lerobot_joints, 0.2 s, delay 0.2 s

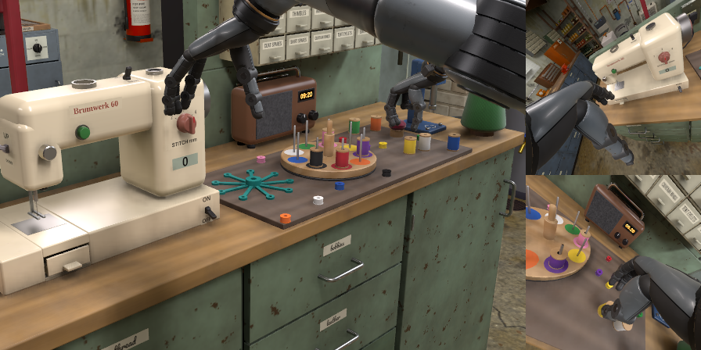R joints -10 72 4 126 44 -72 50, 505 -416 95, 0 -1 -100, 96 -30 0, 40, tips 17 18 123, 26 75 125, 6 75 124, -13 40 66. L joints 74 108 -57 105 -88 70 -147, 528 355 295, 0 0 -100, -98 -21 0, 96, tips 17 13 122, 29 -106 123, 6 -107 125, -18 -107 121. Torso joints 640. Camera -10 1158 538, 47 -81 -34, -86 -50 1
{"right_j1.pos": -9.6, "right_j2.pos": 71.6, "right_j3.pos": 4.2, "right_j4.pos": 126.3, "right_j5.pos": 44.3, "right_j6.pos": -71.7, "right_j7.pos": 50.5, "right_grip.pos": 42, "right_thumb_x.pos": 16.6, "right_thumb_y.pos": 18.4, "right_thumb_z.pos": 123.3, "right_index_x.pos": 26.1, "right_index_y.pos": 75.1, "right_index_z.pos": 124.5, "right_middle_x.pos": 5.6, "right_middle_y.pos": 75.1, "right_middle_z.pos": 124.3, "right_ring_x.pos": -13.1, "right_ring_y.pos": 40.5, "right_ring_z.pos": 66.3, "left_j1.pos": 74.5, "left_j2.pos": 107.6, "left_j3.pos": -57.3, "left_j4.pos": 105.4, "left_j5.pos": -88.2, "left_j6.pos": 69.6, "left_j7.pos": -146.5, "left_grip.pos": 100, "left_thumb_x.pos": 16.9, "left_thumb_y.pos": 12.6, "left_thumb_z.pos": 122.0, "left_index_x.pos": 29.1, "left_index_y.pos": -106.0, "left_index_z.pos": 123.5, "left_middle_x.pos": 5.6, "left_middle_y.pos": -106.9, "left_middle_z.pos": 124.6, "left_ring_x.pos": -18.0, "left_ring_y.pos": -107.0, "left_ring_z.pos": 121.0, "t1.pos": 640.3}

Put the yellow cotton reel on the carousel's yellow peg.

{"right_j1.pos": -14.0, "right_j2.pos": 69.9, "right_j3.pos": 6.2, "right_j4.pos": 125.0, "right_j5.pos": 41.8, "right_j6.pos": -70.0, "right_j7.pos": 50.2, "right_grip.pos": 42, "right_thumb_x.pos": 16.7, "right_thumb_y.pos": 18.1, "right_thumb_z.pos": 123.3, "right_index_x.pos": 25.9, "right_index_y.pos": 75.2, "right_index_z.pos": 124.5, "right_middle_x.pos": 5.6, "right_middle_y.pos": 75.1, "right_middle_z.pos": 124.3, "right_ring_x.pos": -13.2, "right_ring_y.pos": 40.4, "right_ring_z.pos": 66.4, "left_j1.pos": 74.5, "left_j2.pos": 107.6, "left_j3.pos": -57.3, "left_j4.pos": 105.4, "left_j5.pos": -88.3, "left_j6.pos": 69.6, "left_j7.pos": -146.5, "left_grip.pos": 100, "left_thumb_x.pos": 16.8, "left_thumb_y.pos": 12.6, "left_thumb_z.pos": 122.0, "left_index_x.pos": 29.1, "left_index_y.pos": -106.0, "left_index_z.pos": 123.5, "left_middle_x.pos": 5.6, "left_middle_y.pos": -106.9, "left_middle_z.pos": 124.6, "left_ring_x.pos": -18.0, "left_ring_y.pos": -107.0, "left_ring_z.pos": 121.0, "t1.pos": 640.4}
